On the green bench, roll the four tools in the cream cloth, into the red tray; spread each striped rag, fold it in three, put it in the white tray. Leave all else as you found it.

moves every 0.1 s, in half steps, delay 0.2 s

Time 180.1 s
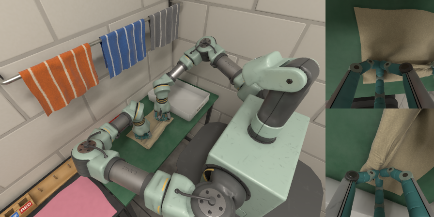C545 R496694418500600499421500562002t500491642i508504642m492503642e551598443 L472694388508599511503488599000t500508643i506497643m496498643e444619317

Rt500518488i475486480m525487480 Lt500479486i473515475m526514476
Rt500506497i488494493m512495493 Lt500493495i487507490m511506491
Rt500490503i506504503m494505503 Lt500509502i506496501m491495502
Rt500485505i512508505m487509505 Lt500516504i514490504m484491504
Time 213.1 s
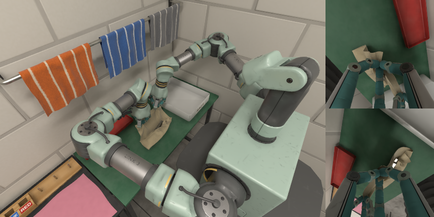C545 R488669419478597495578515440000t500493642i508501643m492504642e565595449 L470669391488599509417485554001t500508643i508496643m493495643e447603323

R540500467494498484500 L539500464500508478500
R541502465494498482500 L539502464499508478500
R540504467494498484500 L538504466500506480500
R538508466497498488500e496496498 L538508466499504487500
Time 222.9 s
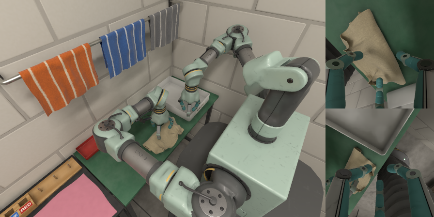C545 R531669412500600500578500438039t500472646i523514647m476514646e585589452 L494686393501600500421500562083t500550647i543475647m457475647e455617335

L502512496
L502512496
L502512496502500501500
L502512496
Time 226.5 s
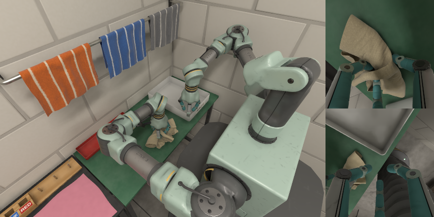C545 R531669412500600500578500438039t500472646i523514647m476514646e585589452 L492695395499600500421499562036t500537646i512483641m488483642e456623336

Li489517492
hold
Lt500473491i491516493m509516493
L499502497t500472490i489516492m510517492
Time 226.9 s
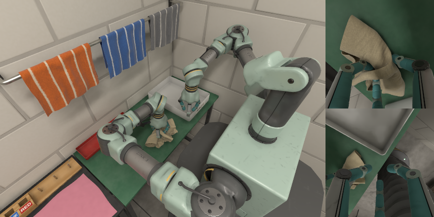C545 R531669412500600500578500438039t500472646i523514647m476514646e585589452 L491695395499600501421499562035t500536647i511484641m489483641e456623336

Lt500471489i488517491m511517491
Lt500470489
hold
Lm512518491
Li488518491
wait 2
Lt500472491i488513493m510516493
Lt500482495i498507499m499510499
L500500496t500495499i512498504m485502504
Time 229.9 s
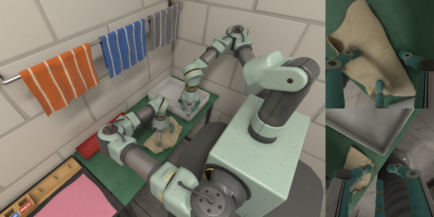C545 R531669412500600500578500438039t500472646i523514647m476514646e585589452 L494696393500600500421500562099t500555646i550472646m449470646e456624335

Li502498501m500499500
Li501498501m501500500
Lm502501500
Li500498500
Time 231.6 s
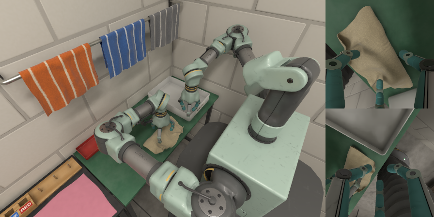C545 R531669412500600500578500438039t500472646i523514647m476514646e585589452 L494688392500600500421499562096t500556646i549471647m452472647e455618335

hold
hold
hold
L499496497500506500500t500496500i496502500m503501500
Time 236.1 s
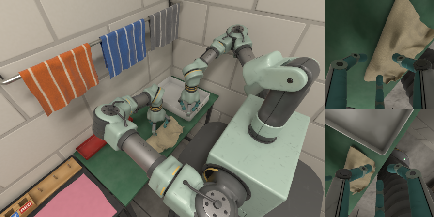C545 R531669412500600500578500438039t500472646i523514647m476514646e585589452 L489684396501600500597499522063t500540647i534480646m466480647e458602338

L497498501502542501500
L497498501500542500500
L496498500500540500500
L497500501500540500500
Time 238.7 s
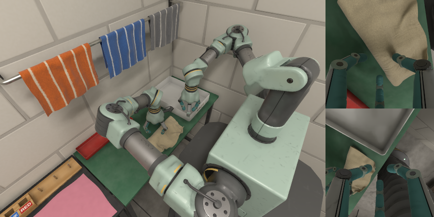C545 R531669412500600500578500438039t500472646i523514647m476514646e585589452 L487690398500600500581500442063t500540647i534480646m466480647e459603340

L502512494503502499500
L502512496
L502512496
L502512496
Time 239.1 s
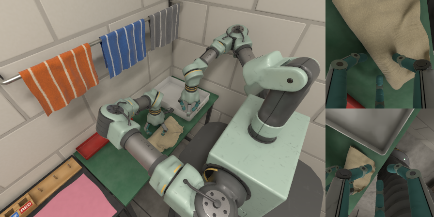C545 R531669412500600500578500438039t500472646i523514647m476514646e585589452 L488693398501600500581500441064t500540646i534480646m466480647e459605340

L499512497
L499510497
hold
Lt500498500
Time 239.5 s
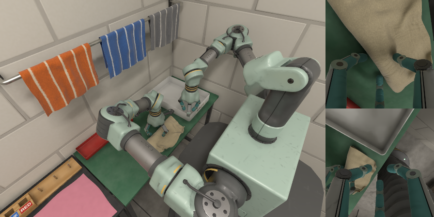C545 R531669412500600500578500438039t500472646i523514647m476514646e585589452 L488695398501600500581499441064t500541646i534480646m466480647e459607340

hold
hold
Lm501501500
Lt500496499i495503499m505503499
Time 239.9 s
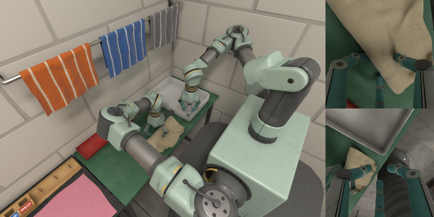C545 R531669412500600500578500438039t500472646i523514647m476514646e585589452 L488695398501600500581499441065t500542646i534480646m466480647e459607340

Lt500487498i485509496m516509496
Lt500479495i476514491m524514491
Lt500479494i478513491m523514490
Lt500479494m518513492
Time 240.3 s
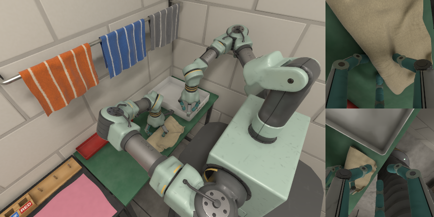C545 R531669412500600500578500438039t500472646i523514647m476514646e585589452 L488695398501600500581499441050t500539646i525483644m475483645e459607340

Lt500481496i492509497m509510496
Lt500481496i495509498m505510498
Lt500482496i497508499m503509498
Lt500475492i489512494m510514493
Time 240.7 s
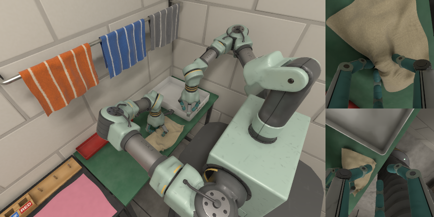C545 R531669412500600500578500438039t500472646i523514647m476514646e585589452 L488695398501600500581499441038t500538646i515485642m486484642e459607340

Lt500475493i490512494m510513494
Lt500466487i480518486m520519485
Lt500466486i481518485m520519484
Lt500468487i483517487m517518487
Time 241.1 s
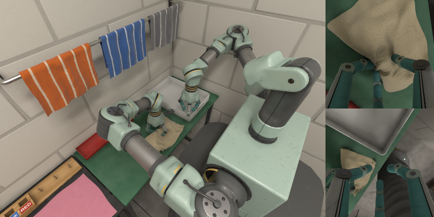C545 R531669412500600500578500438039t500472646i523514647m476514646e585589452 L489694398502600500581499441029t500535646i510487641m490486641e459606340

Lt500472489i484516488
Li485516488
Lt500474490i486515490m513515490
Lt500476491i489514492m511514492
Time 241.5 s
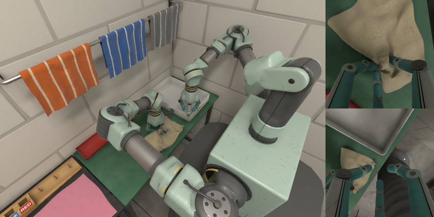C545 R531669412500600500578500438039t500472646i523514647m476514646e585589452 L488694398502600500581499441023t500530645i508488640m492488640e459606340

Lt500478492i491512493m509513493
Lt500479493i493511494m507512494
Lt500481494i494510496m506511496
Lt500482495i496509497m504510497
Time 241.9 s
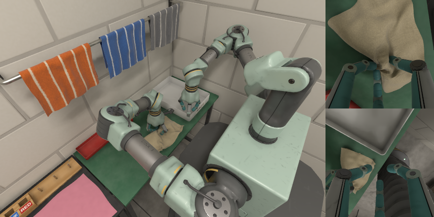C545 R531669412500600500578500438039t500472646i523514647m476514646e585589452 L488694398502600500581499441023t500530645i508488641m492488641e459606340

Lt500483495i497509497m503509497
Lt500484496i498508498m502509498
Lt500486497i499505499m501505499
L498510495t500488497i502506500m499506500
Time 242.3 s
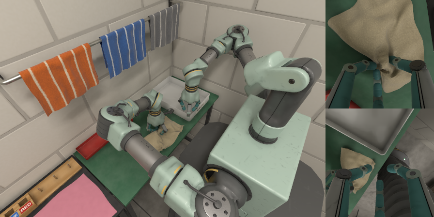C545 R531669412500600500578500438039t500472646i523514647m476514646e585589452 L488693398502600500581498441023t500530646i509488642m492488642e459606340

L500506496t500492499i507503502m493503502
L500504496t500500501i516498504m484498504
L500502494t500499501i514498504m485498504
L503502493t500505501i517496503m483495503
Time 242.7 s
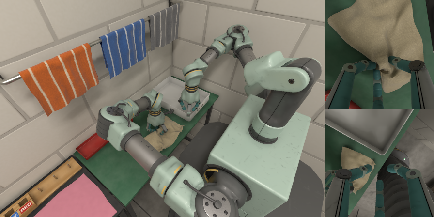C545 R531669412500600500578500438039t500472646i523514647m476514646e585589452 L489693398502600500581498441029t500529646i514487644m487487644e459606340

L503502493t500503500i510497502m489498501
L503502493t500508500i514495501m491497500
L505500493t500504500i511496502m499501500
L505500493t500508500i515494502m497498500
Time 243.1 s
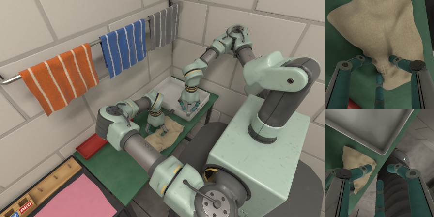C545 R531669412500600500578500438039t500472646i523514647m476514646e585589452 L489693397501600501581500441048t500533646i525485645m471483647e459605339

L505500493t500502500i513495502m499499500
L505502493t500503500i514493501m495498500
L505502493i506497500m496498500
L505500493t500503500i498499500m494498500
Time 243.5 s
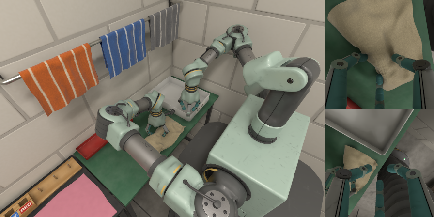C545 R531669412500600500578500438039t500472646i523514647m476514646e585589452 L490694396501600501581500441063t500538647i539479647m469481647e459605339

L505500493t500503500i495501500m494498500
L505500493t500504500i496501500m493498500
L505500493
L505500493m496500500
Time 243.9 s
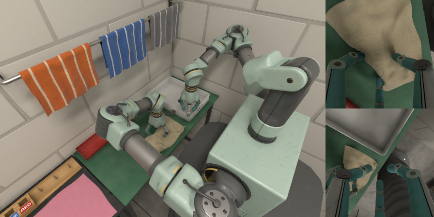C545 R531669412500600500578500438039t500472646i523514647m476514646e585589452 L490694396501600501581500441070t500541647i538477647m463477646e459605340

Li499503500
Lm499502500
L502500496
Lm500503500
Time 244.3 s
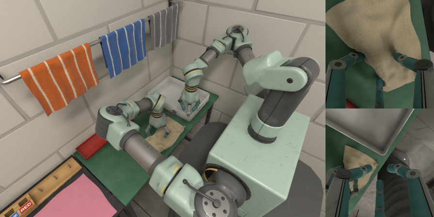C545 R531669412500600500578500438039t500472646i523514647m476514646e585589452 L491694396501600501581500441073t500543647i537477647m460476646e459605340

Li499503499m501503500
hold
Lm502503500
Li500502500
Lt500501500i502501500m501502500
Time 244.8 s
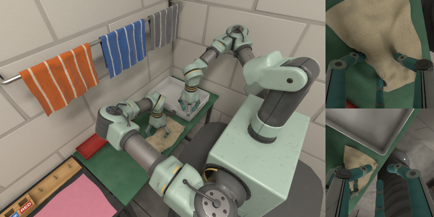C545 R531669412500600500578500438039t500472646i523514647m476514646e585589452 L491694396501600501581500441071t500543647i536479646m461478646e459606340

L502494496t500507500i508498500m495498500
L502490496i509497500m494497500
L499482497i509496500m493497500
L498476499i504497500m496498500
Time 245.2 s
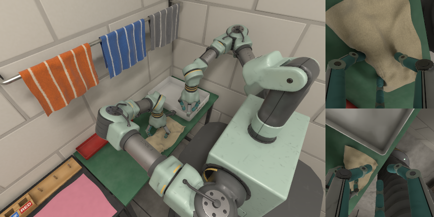C545 R531669412500600500578500438039t500472646i523514647m476514646e585589452 L491694396501600500581500441079t500548647i542478646m458477647e459605340

L498470499499498502500i500498500m500499500
L498466499i498500500
L498466499
L498466499
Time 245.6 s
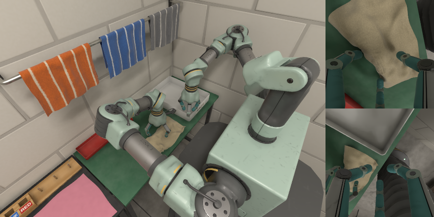C545 R531669412500600500578500438039t500472646i523514647m476514646e585589452 L490690396500600500581500442086t500550647i545475646m456475647e459602339

L499470497
L499476497
L499484497
hold
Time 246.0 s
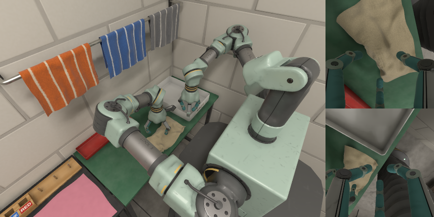C545 R531669412500600500578500438039t500472646i523514647m476514646e585589452 L490685396500600500581500442085t500550647i544475646m456475647e459599339

hold
hold
L501502498t500505500i504497500m496497500
L498508499t500508500i506496500m494496500
L497514501500502500500
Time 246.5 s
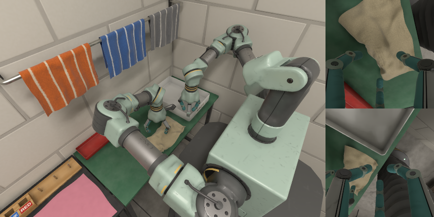C545 R531669412500600500578500438039t500472646i523514647m476514646e585589452 L490684396500600500581500442086t500551647i544475646m456475647e459598339

L496518500
L495522502
L495524502
L495520502
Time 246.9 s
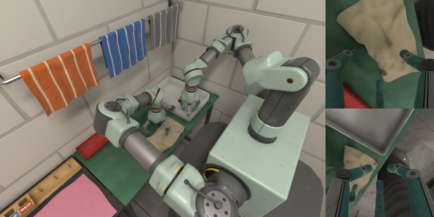C545 R531669412500600500578500438039t500472646i523514647m476514646e585589452 L489687397500600500581500441099t500558647i549472646m451471647e459601339

L496514500
hold
hold
hold
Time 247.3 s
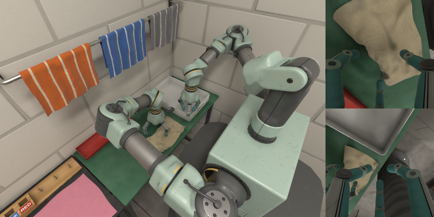C545 R531669412500600500578500438039t500472646i523514647m476514646e585589452 L488691397500600500581500441099t500558647i550472646m450471647e459603340

hold
L502500496500502500500
L501504498
L501508498
L501510498
L502510496
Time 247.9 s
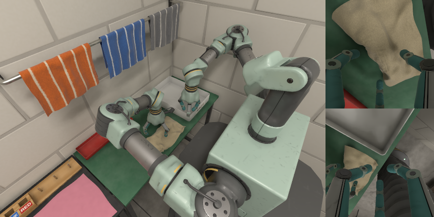C545 R531669412500600500578500438039t500472646i523514647m476514646e585589452 L488691397500600500580500441099t500558647i550472646m450471647e459604340

L502510496
L502512496
L501512498
L501512498
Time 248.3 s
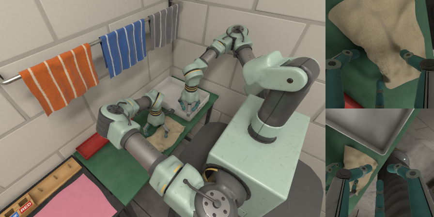C545 R531669412500600500578500438039t500472646i523514647m476514646e585589452 L488694397500600500580500441099t500558647i550472646m450471647e459605340

L501510498
L502508496
L500504496
hold
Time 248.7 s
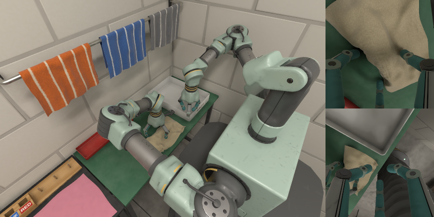C545 R531669412500600500578500438039t500472646i523514647m476514646e585589452 L489696397500600500580500441099t500558647i550472646m450471647e460607341

hold
Lt500498500i499501500m501501500
Li498501501
L502498496t500497500m502501500
Lt500493500i491505500m508505500
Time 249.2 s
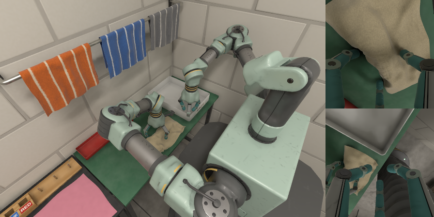C545 R531669412500600500578500438039t500472646i523514647m476514646e585589452 L488696397500600500580500441097t500556647i550472646m451472646e460607341

Lt500488499i484509499m515509499
Lt500483498i477513497m521512497
Lt500502500i502499500m498499500
L501498498
Lt500511501m487493501
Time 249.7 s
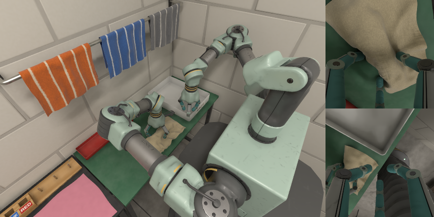C545 R531669412500600500578500438039t500472646i523514647m476514646e585589452 L489696397500600500580500441064t500544646i533481645m467481645e460607341

Li508495501
Lt500501500i505497500m496498500
Lt500499500i504497500m499499500
Li499501500m502501500
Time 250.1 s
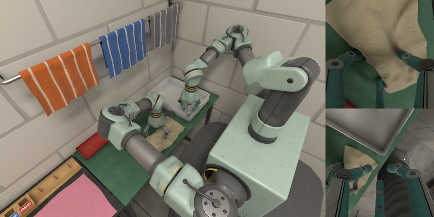C545 R531669412500600500578500438039t500472646i523514647m476514646e585589452 L489696397500600500580500441089t500554647i544474646m455474646e460607341

L502498496t500493500i489507500m511506500
Lt500486499i480511498m519511498
Lt500483498i478513496m521512496
Lt500487498m514508497
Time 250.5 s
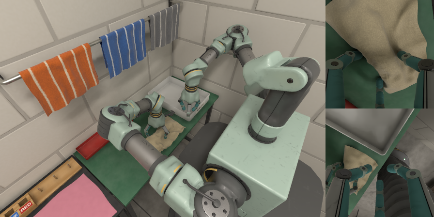C545 R531669412500600500578500438039t500472646i523514647m476514646e585589452 L489696397500600500580500441073t500547646i538478646m463479646e460607341

Lt500491499i493504499m507504499
Li498503501m501501501
Lt500495500i500502501m499500501
L501498498502500501500i501502501m498500501
Lt500496500m498500501
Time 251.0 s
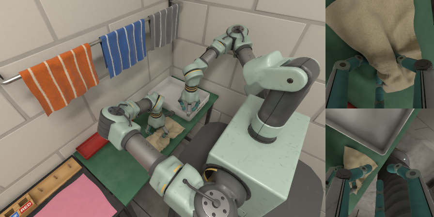C545 R531669412500600500578500438039t500472646i523514647m476514646e585589452 L489696397500600500580500441051t500540646i526483645m474484645e460607341

Li502501501m498500501
Lt500497500m498500501
Li502501500m498500501
Lt500501500i506499500m494498501
Lt500506500i511495500m489495500
Lt500508500i513494500m488494500
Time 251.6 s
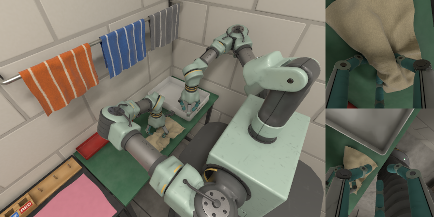C545 R531669412500600500578500438039t500472646i523514647m476514646e585589452 L489696397500600500580500441055t500540647i529482646m471483646e460607341

L502500496t500508500m489494500
Lt500506500i506497500m491495500
Lt500504500i504498500m493496500
Lt500503500
